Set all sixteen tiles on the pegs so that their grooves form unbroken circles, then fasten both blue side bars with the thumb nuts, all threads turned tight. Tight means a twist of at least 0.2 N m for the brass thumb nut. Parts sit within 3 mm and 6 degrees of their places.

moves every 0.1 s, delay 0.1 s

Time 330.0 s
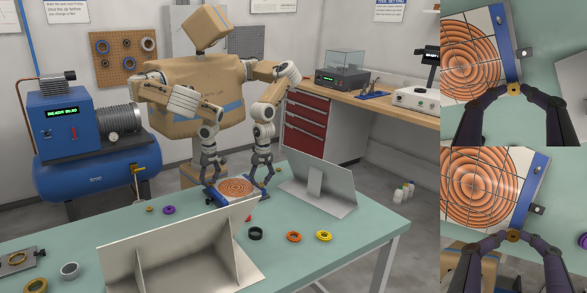C524 R490664533500600500417500444020t500481646i500517646e472566492 L542664531500600500599500513020t500519645i500482646e567561567

R498498502500560500500 L500499502500559500500
R498498502499559500500 L500499502500558500500e500500500
R498498502499560500500 L500499502500560500500e501504500
R499499502500559500500 L500499502500559500500e501504500
R499499502500559500500 L500499501500560500500
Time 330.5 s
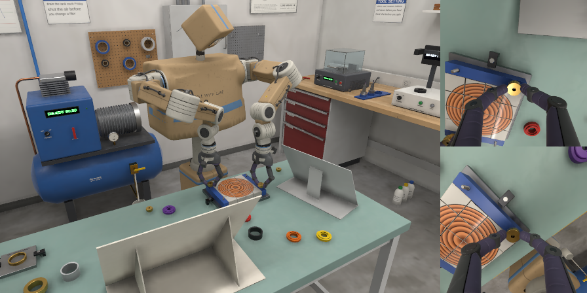C524 R490664533500600499412500548020t500480646i500517646e471569492 L542664531500600500557500418020t500519645i500483646e567561567

R499498502500560500500 L500499501499560500500e500500500
R499498503500559500500e502495501 L500499501499559500500e501503500
R500498503500559500500e503491502 L500499501500559500500e501505500
R500499503500558500500 L500499501500558500500
R500498502500560500500 L499499501499560500500e500501500
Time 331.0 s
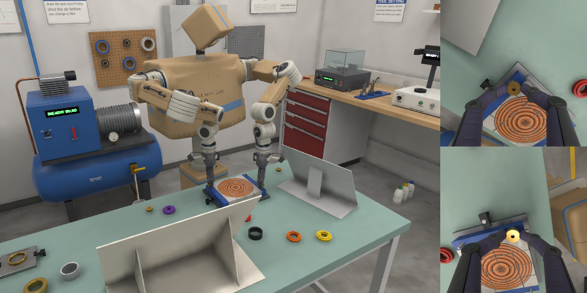C524 R490664534500600499503501600020t500480646i500517646e472569492 L542664531500600501453500412020t500519645i500483646e567560567

R500498502501560500500 L499499501499560500500e501503500
R500499502501560500500e500495500 L499499501500559500500e499503499
R500499502500559500500 L499499501500559500500e498502499
R500498502500557500500 L499499501499558500500e500502500
R500498502500553500500 L499499501499554500500
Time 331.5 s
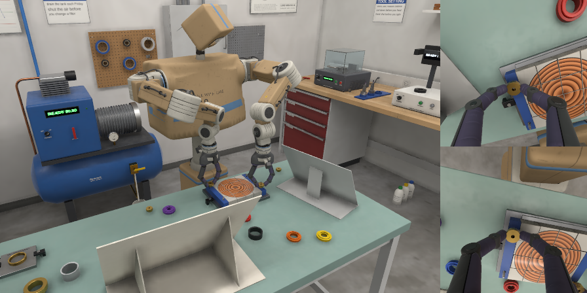C524 R490664534500600499590501544020t500480646i500517646e472569492 L542664531500600500400500501020t500519645i500482646e567561567

R500498501500543500500 L499499501500543500500
R500498501500531500500 L499499501500530500500
R500498502500517500500 L499499501500516500500
L499499502500506500500
hold
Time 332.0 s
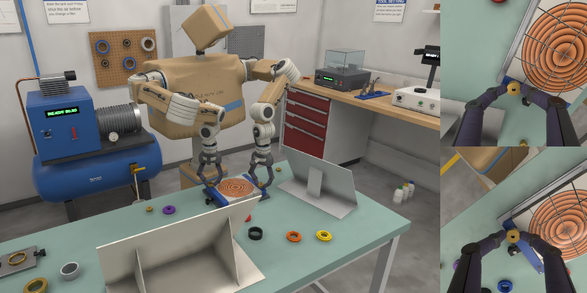C524 R490664534499600500599501486020t500480646i500517646e471571492 L542664531500600500418500557020t500519645i500482646e565558566

hold
Rt500506498i500492498 Lt500495499i500508498
Rt500499500i500499500 L499498501t500501500i500501500
Rt500498500i500502500 Lt500502500i500498500
R500498501500497499500t500496500i500504500 L500499501500497500500t500504500i500496500
R499498501500486499500t500495500i500506500e499494499 L500499501500486500500
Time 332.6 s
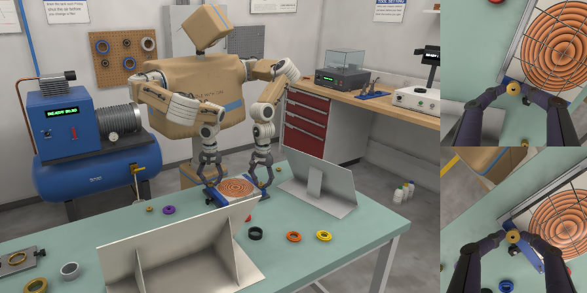C524 R490664534500600500599500488025t500478646i500519647e471571492 L542664531500600500417500556025t500521645i500479647e565558566

R499498500500472500500i500505500 L500499501500471500500
R500499501500457500500t500499500 L500499501500457500500t500501500i500498500
R500499501500446500500 L500499501500446500500t500501500i500498500
R499499501499442500500 L500499502500442500500t500502500
R499499501500441500500e502493502 L500499502500441500500e505509501
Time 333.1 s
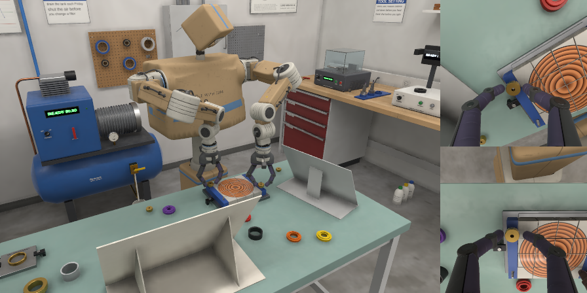C524 R490664534500600500578500563032t500475646i500524647e472568492 L542664531500600500402500478031t500524646i500476647e569564568

R499499501500440500500 L499499501500441500500e505515502
R499499500500441500500 L499499501500441499500
R499499501500441500500 L500499502500441499500
R500499501500440500500 L500498501500440499500e501510501
R500499501500441500500 L499499501500441500500e499505499
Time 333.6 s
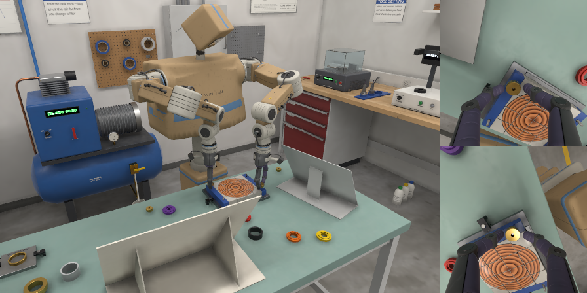C524 R490664534500600500479500598032t500475646i500524647e473565493 L542664531500600500476500403032t500525646i500476647e571571569

R499499501499441500500 L499499501500442500500e499501500
R499499501500441500500 L499499502500442500500e499500499
R499499501500442500500 L499499502500442500500e499501499
R499499501500442499500 L500499501500441500500e499500499
R499499501500440499500 L500499501500440500500e499501499
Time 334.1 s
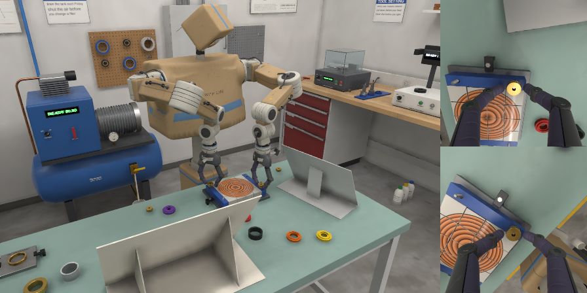C524 R490664534500600500404500526032t500475646i500524647e474562495 L542665531500600500574500433032t500525646i500476647e571571569

R500499501500440500500 L499499501500440500500e500502501
R500499500500441500500e503492503 L499499501500440500500e500500500
R499499501500440500500 L500499502500440500500e499499499
R499499501500440500500 L500499502500441500500e500500500
R499499501500441500500 L499499501500441500500e499501500
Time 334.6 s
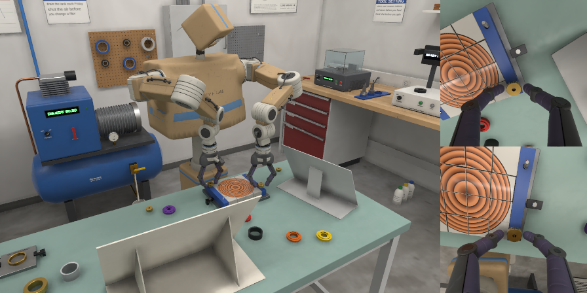C524 R490665533500600500434499425032t500475646i500524647e476558497 L542665531500600500593500537032t500525646i500476647e571571569

R499499501500442499500 L499499501500442500500e499501500
R499499501500441499500 L499499501500441500500e499500500
R500499501500442500500 L500499502500441500500e500501500
R500499501500444500500 L500498501500444500500e500502500
R499499501500447500500 L500499501500447500500
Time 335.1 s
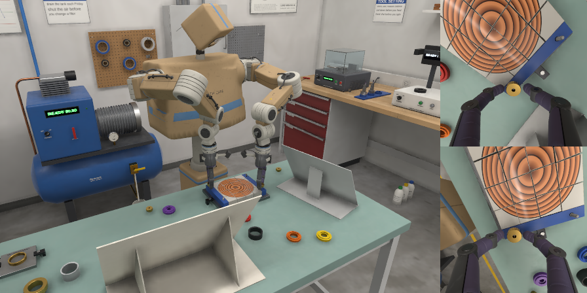C524 R490665533500600500535500406032t500475646i500524647e478555499 L542665531500600500511500599032t500525646i500476647e571571569

R499499501500457500500 L499499501500457500500
R499499500500469500500 L499499501499469500500
R499499501500484500500 L499499502500484500500
R500499501500494500500
hold
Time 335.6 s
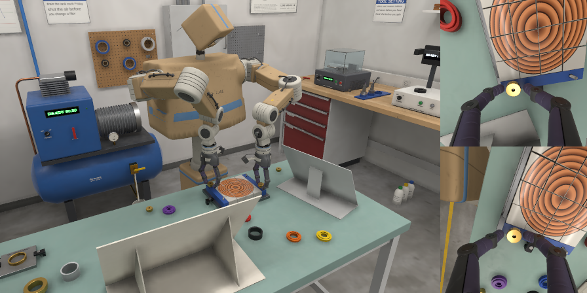C524 R490665533500600500575500433032t500475646i500524647e478554500 L542665531500600500463500593032t500525646i500476647e572575569

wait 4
L499499500
hold
hold
hold
Rt500506500i500495500 Lt500496501i500505500
hold
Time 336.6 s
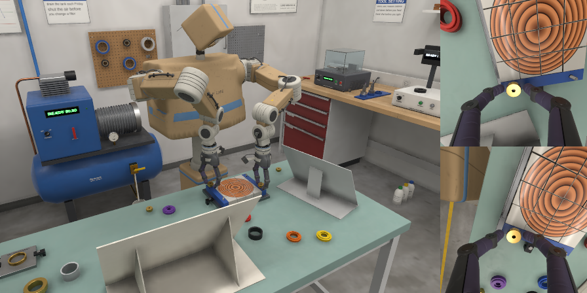C524 R490665533500600500574500433032t500475646i500524647e478554500 L542665531500600500464500593032t500525646i500476647e571575569

Rt500506500i500495500 Lt500496500i500505500
Rt500506500i500495500 Lt500494500i500505500
Rt500502499i500498499 Lt500494500i500502500
Rt500505497i500492497 Lt500499499
Rt500509496i500486495 Lt500496498i500508497
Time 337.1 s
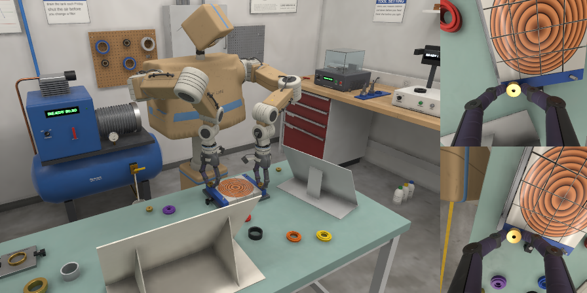C524 R490665533500600500574500433021t500481646i500519646e478554500 L542665531500600500464500593023t500519646i500480647e571575569

Rt500512496i500483494 Lt500492496i500515494
Lt500489496i500518493
Li500516494
R499498501500508500500t500511496 L500498502499507500500i500516494
R499498501500521500500 L500498502500521500500
R499499501500536500500 L499498501500537500500e497489498
R499499501500549500500 L499498501500549500500
